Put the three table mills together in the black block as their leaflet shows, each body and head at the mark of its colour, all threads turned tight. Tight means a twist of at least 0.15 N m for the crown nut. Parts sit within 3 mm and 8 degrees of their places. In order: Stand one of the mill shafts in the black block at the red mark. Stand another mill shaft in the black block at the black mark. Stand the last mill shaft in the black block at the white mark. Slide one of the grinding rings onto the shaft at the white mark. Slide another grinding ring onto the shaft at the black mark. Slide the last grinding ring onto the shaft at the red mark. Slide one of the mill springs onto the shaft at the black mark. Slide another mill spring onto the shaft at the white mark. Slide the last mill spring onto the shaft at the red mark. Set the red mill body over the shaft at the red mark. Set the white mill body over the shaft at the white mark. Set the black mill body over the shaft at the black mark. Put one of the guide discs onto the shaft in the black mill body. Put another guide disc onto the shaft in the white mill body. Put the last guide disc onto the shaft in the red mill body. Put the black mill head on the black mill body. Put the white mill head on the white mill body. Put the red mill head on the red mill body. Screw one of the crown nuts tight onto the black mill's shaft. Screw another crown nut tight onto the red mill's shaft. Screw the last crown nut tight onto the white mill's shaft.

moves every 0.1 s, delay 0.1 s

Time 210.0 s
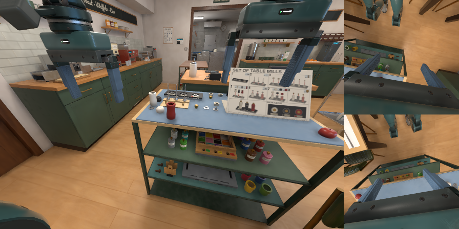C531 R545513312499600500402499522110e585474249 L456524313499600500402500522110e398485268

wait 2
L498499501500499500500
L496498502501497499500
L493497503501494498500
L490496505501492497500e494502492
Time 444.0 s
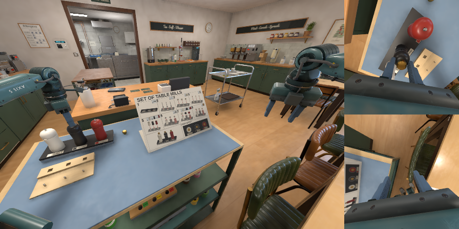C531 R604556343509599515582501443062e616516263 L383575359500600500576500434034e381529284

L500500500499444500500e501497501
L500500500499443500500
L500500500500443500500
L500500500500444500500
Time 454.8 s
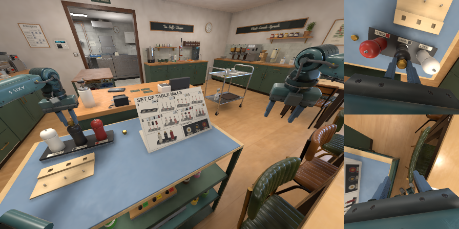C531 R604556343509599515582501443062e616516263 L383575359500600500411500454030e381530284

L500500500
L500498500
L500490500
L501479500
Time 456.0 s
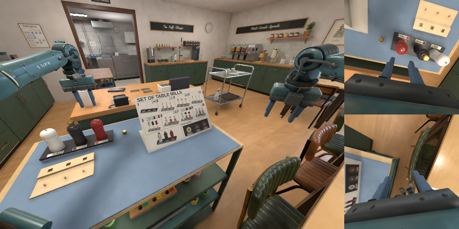C531 R604556343509599515582501443062e616516263 L405558372500600500411500454037e395520297

L539531523
L535536521
L529542518
L525546515
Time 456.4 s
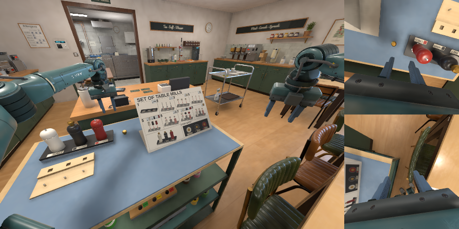C531 R604556343509599515582501443062e616516263 L421572381500600500412500453040e405523307

L518549512
L512548508
L506540504
L503528502
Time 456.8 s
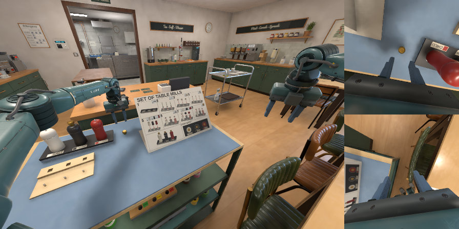C531 R604556343509599515582501443062e616516263 L428592385500600500412500453040e411532312

L501514500
hold
L499500500
L499500500500499500500
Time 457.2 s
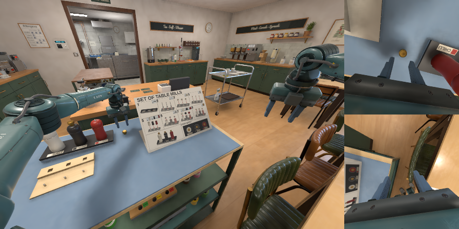C531 R604556343509599515582501443062e616516263 L428598385500600500411500453040e412536312

L500500500
hold
L501501499
L503506496
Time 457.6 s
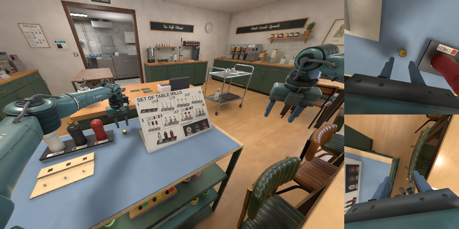C531 R604556343509599515582501443062e616516263 L428598385500600500412500453040e412536312

L504512493
L504519493e494503496
L503522495
L501518498
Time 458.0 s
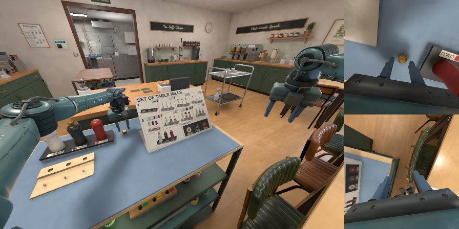C531 R604556343509599515582501443062e616516263 L430604383500600500412500453040e410537311

L500512499
L500506500
hold
hold
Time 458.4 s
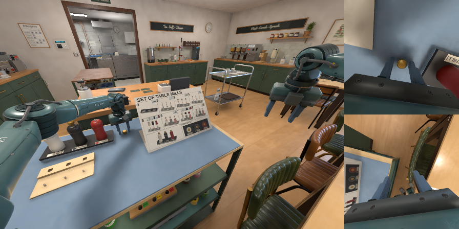C531 R604556343509599515582501443062e616516263 L430608382500600500412500453040e410539311

L500500500500500500460
hold
hold
hold
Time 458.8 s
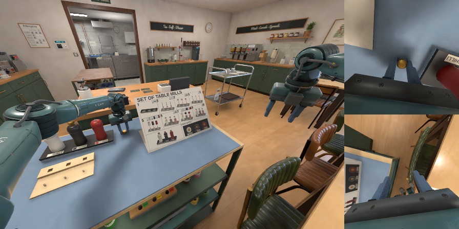C531 R604556343509599515582501443062e616516263 L430608382500600500412500453025e410539311

hold
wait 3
L500493500
L500486500500497500500
L500488500500478500500
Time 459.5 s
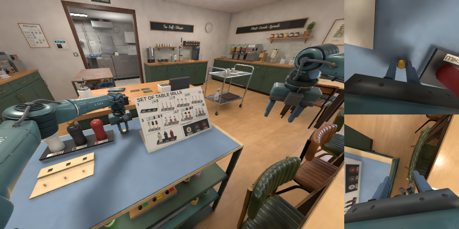C531 R604556343509599515582501443062e616516263 L430606382500600500412500452024e410538311

L500496500500458500500
L500500500499448500500
L500500500499446500500
L500500500500445500500
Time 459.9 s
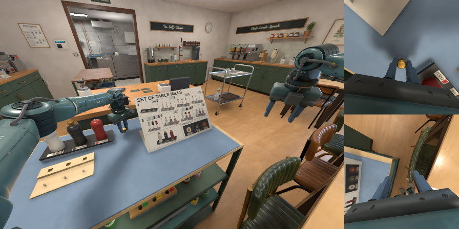C531 R604556343509599515582501443062e616516263 L430604382500600500455500411024e409537311

L500500500500445500500e501494500
L500500500500446499500
L501499500500446499500
L500500500499445500500
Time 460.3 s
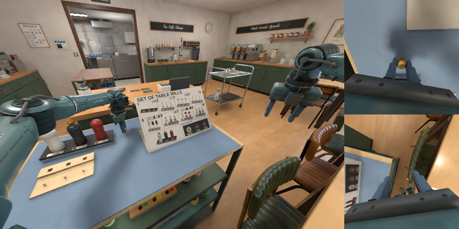C531 R604556343509599515582501443062e616516263 L430604382500600500532500405024e410535311

L500499500499445500500
L500500500500446500500
L500498500500449500500
L500491500500466500500
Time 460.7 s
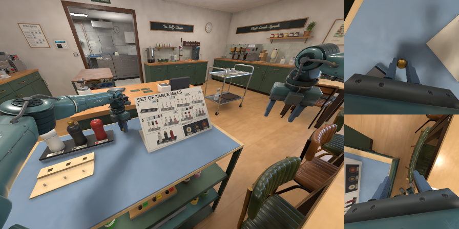C531 R604556343509599515582501443062e616516263 L430604382500600500590500457024e410535311

L500481500500484500500
L499468499500491500500
L497458498499490500500
L495452496499488500500
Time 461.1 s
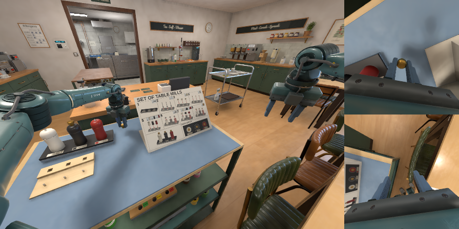C531 R604556343509599515582501443062e616516263 L430594382500600500599500483024e409531310

L493451494499487500500
L489452491500487500500
L484456487500486500500e487479486
L474466480500486500500
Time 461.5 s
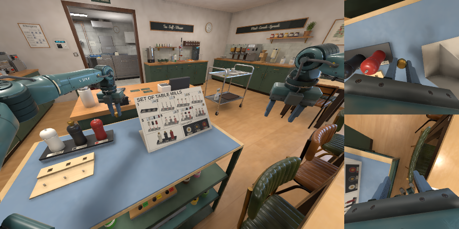C531 R604556343509599515582501443062e616516263 L426574379500600500600500502024e407523307

L467478475499486500500
L463492472499487500500
L464501473499488500500
L474508480499491500500
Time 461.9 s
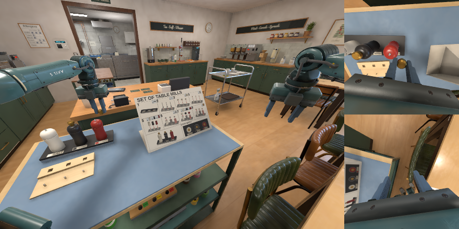C531 R604556343509599515582501443062e616516263 L412566369500600500597500522024e395519298

L485511489500493500500
L494509496500496500500
hold
hold
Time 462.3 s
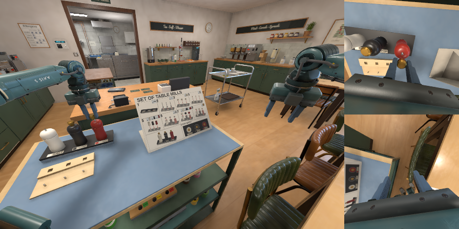C531 R604556343509599515582501443062e616516263 L406570364500600500595500531024e388522292

hold
L498502507
L495505513
L496506510
L498506504
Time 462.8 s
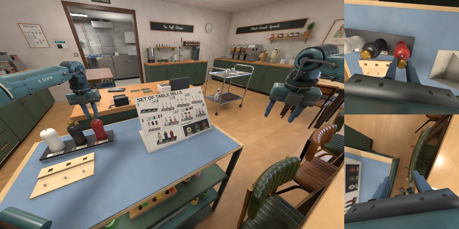C531 R604556343509599515582501443062e616516263 L405571367500600499595500531024e390522294

L499505500
L500505499
L500504500
hold
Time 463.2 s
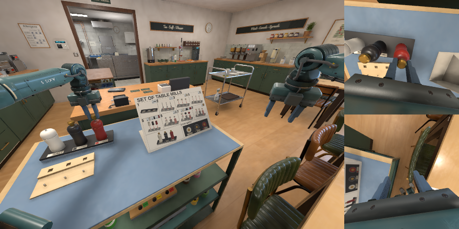C531 R604556344509599515582501443062e616516264 L405573368500600500595500531024e390523294

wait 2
L500501500
L500497500
hold
L500498499
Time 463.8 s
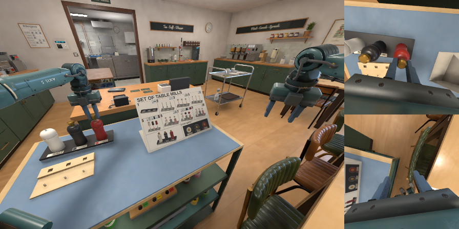C531 R604556343509599515582501443062e616516263 L405572368500600500595500531024e391523294

L499502499
L499505500
L500505500
hold
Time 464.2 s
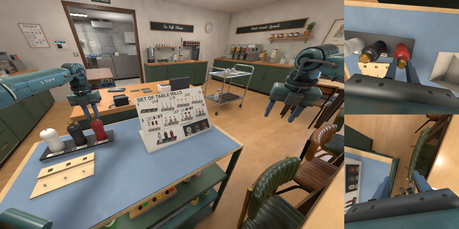C531 R605556343509599515582501443062e616516263 L404573368500600500595500531024e390523294

hold
hold
L500501500
L500502500500503500500
L500502500500520500500
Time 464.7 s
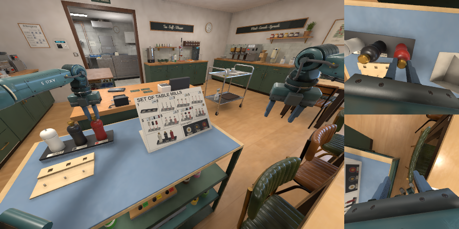C531 R604556343509599515582501443062e616516263 L404574368500600500595500531024e390523294

L500501500501539500500e500499501
L500501500501549500500
L500501500500551500500
L499501501500551500500
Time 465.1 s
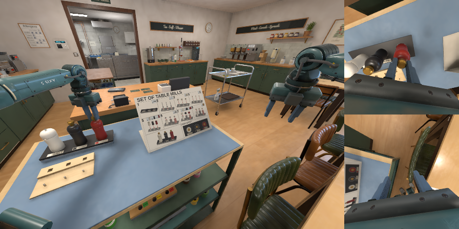C531 R604556343509599515582501443062e616516263 L404574368499600500599501484024e390523294

L499501501500551500500
L499501500501551500500
L499501500501551500500e499499499
L499501501500551500500
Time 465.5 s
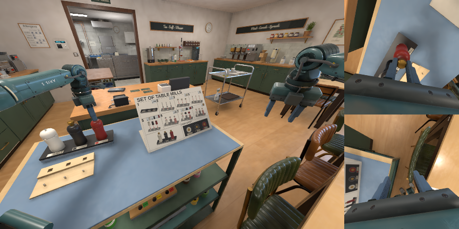C531 R604556344509599515582501443062e616516263 L404574368500600500561500421024e390525294

L499501501500551500500
L500501501501551501500
L500501501501551501500
L499501501501551501500
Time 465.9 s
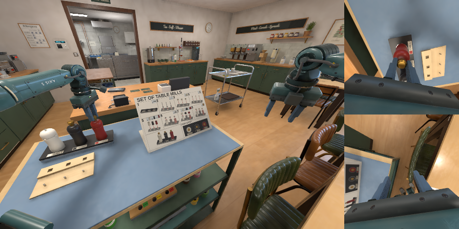C531 R604556344509599515582501443062e616516263 L404574368500600500491500400024e390525295

L499501501501551500500e500499500
L500501501501551500500
L500501501501551501500
L500501501501551501500
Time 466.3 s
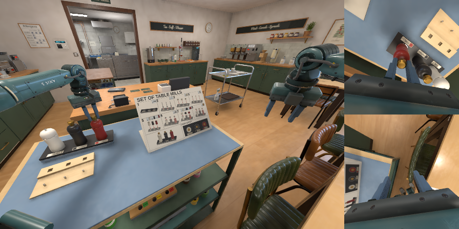C531 R604556344509599515582501443062e616516264 L404574368501600500426500433024e390525295

L500501501501548500500
L500501501501530500500
L500501501501511501500
hold
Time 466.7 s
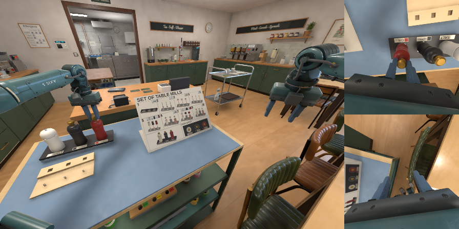C531 R604556344509599515582501443062e616516263 L404574369500600500401500489024e390526295

L499501500500500500500
hold
hold
L500501500500500500510
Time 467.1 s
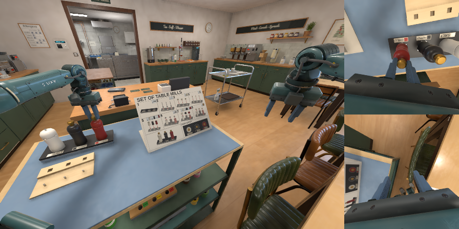C531 R604556344509599515582501443062e616516263 L404574369500600500400500491024e390526295

hold
hold
hold
L500500500500496500500
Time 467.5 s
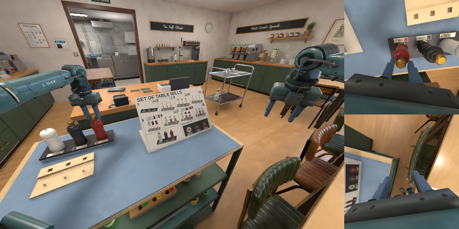C531 R604556343509599515582501443062e616516263 L404574368500600500400500491034e390526295

L500500500500477500500
L500500500499457500500e501496500
L500500500499446500500
L501500501500444500500
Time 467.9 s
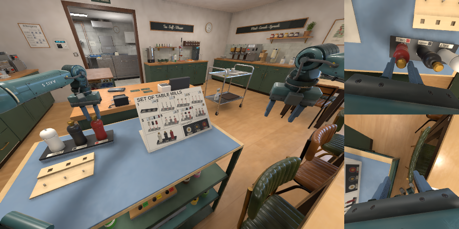C531 R604556344509599515582501443062e616516263 L404574368500600500408500460034e390526295

L500500500500444500500
L500500500499444500500
L500500500499443499500e501496500
L501500500500443499500
